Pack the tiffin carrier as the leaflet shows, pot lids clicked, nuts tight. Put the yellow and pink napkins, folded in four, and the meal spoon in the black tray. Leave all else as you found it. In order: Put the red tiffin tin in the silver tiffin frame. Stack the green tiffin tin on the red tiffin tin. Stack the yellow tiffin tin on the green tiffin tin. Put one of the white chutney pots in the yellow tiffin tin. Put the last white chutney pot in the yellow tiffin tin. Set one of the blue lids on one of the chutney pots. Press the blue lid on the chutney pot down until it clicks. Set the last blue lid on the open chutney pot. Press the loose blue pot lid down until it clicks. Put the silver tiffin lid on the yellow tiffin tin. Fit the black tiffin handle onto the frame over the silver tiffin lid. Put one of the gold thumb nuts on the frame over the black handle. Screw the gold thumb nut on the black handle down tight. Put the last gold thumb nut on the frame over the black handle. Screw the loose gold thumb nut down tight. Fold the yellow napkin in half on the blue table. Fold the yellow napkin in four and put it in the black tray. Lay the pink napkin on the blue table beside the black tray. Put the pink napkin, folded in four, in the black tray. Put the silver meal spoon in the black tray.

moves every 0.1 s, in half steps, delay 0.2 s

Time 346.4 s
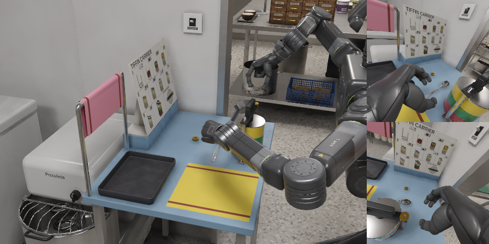C527 R572641616483595475417500555039t515520624i524574625m506574625r490541566l479539559e646594680 L531663555538567564580511441041t515481624i523426625m506425626r490459566l478461560e569632441

R508508514481494512500 L473488509474512521500
R507508512478496511500 L473488507474510521500
R508510510478496511500 L473488509474510521500e472470533
R508510510478498511500 L474488510473510524500
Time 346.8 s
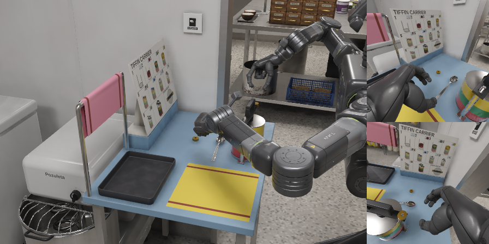C527 R574643619478589460414501550040t515520624i524575625m506574625r490541566l479539559e660605684 L525661557531583546573511432041t515481624i523426625m506425626r490459566l478461560e563628448

R507512508479498513500 L475488512473512524500
R507512508477496513500 L477490513474512521500
R507514506477496512500 L480492514476510520500
R507514506478496511500 L483492516474510521500
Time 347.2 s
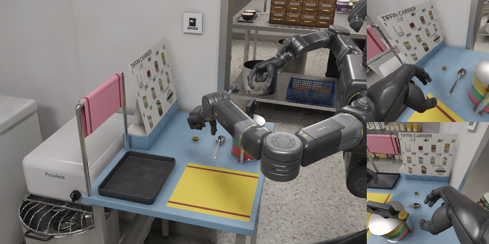C527 R575645620472579446412501548040t515520624i524575625m506574625r490541566l479539559e672614684 L519659558520594527565508425041t515481624i523426625m506425626r490459566l478461560e558622456

R506516504478496511500 L483494516474512521500
R505516502479498513500 L485494517475512523500
R505516502479498513500 L487496522477510522500
R504516500478496511500 L483498537484508515500
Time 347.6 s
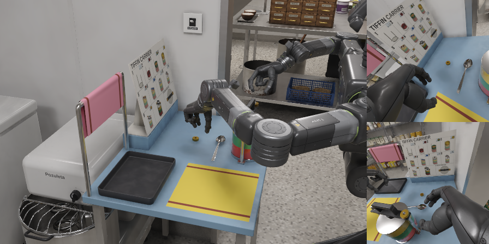C527 R576648621467567434411501546040t515520624i524575625m506574625r490541566l479539559e681619683 L514658561506600508558503419041t515481624i523426625m506425626r490459566l478461560e553618464

R504516500478496511500 L477500555493506505500
R504516499478496511500 L483504571498504501500e480494573
R502516499478496511500 L494508582500504500500e483496580
R501516497478498511500 L501510588501504502500e487500581
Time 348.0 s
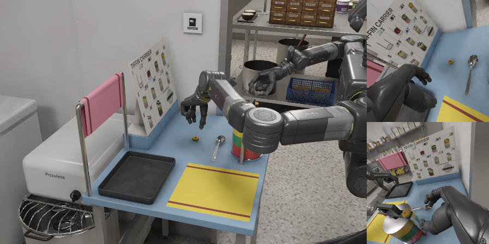C527 R576652621464553423410501543040t515520624i524575625m506574625r490541566l479539559e687622681 L510659572500600500554500416041t515481624i523426625m506425626r490459566l478461560e549616477

R500518496480500510500 L504510591501504502500
R499522492484500509500 L506512590500504500500
R497522488488498507500 L505510588500504500500
R499518486491498506500 L504516585503506501500
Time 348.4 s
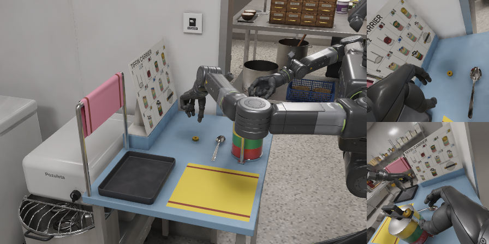C527 R576655620462539416409500542040t515520624i524575625m506574625r490541566l479539559e687622681 L510661591500600499551499414041t515481624i523426625m506425626r490459566l478461560e547616496

R500508489494500502500e499518498 L505518576e508508574
L503512544501502502500
R502492495 L501492514
hold
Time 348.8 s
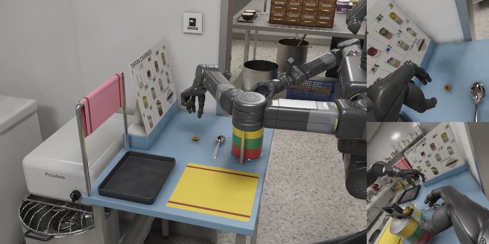C527 R576657619461534414409500541040t515520624i524575625m506574625r490541566l479539559e686625681 L511664607499600500549500413041t515481624i523426625m506425626r490459566l478461560e548617511

hold
hold
hold
hold
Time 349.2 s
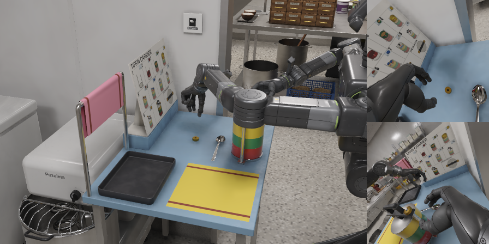C527 R576658619462535414409500541040t515520624i524575625m506574625r490541566l479539559e686625681 L511665607499600500549500413041t515481624i523426625m506425626r490459566l478461560e548618511

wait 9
R501500497
R502500499
hold
R502498499
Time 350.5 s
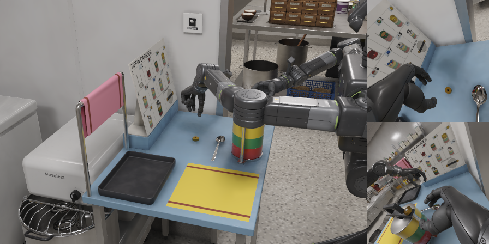C527 R576658619462535414409500541040t515520624i524575625m506574625r490541566l479539559e686625681 L511665607499600500549500413041t515481624i523426625m506425626r490459566l478461560e548618511

R504500499
R504500500
R504500500498498501500
R504502500
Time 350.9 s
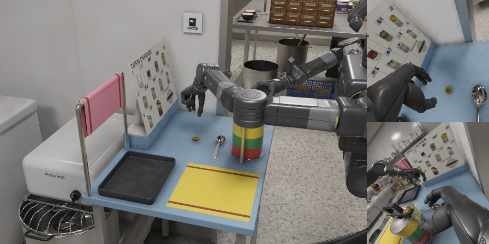C527 R577658619462535414409500541040t515520624i524575625m506574625r490541566l479539559e687624681 L511665607499600500549500413041t515481624i523426625m506425626r490459566l478461560e548618511

R504502500
R503500501498500501500
R504500500
R504500500
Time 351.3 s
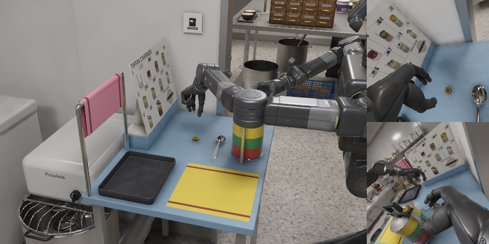C527 R577659620462534414409501540040t515520624i524575625m506574625r490541566l479539559e687622681 L511665607499600500549500413041t515481624i523426625m506425626r490459566l478461560e548618511

R504500499497498499500e496486501 Le500500500
R504502499e493484505
R504502499498500501500e495490504
R503500501499500503500e498490501 Le500498500
